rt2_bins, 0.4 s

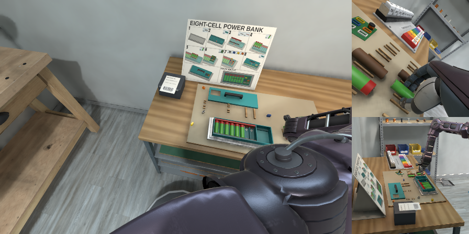R 67 -585 28, -9 -10 -99, -64 -76 13, 19, tips 12 24 104, 20 55 106, 5 56 105, -8 34 55, -18 33 50. Base. Camera 112 -36 612, 49 -25 -84, -46 -89 0

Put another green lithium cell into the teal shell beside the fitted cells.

0 128 128 127 128 128 128 223 128 132 128 128 122 127 128 124 127 128 128 128 128 128 128 128 128 128
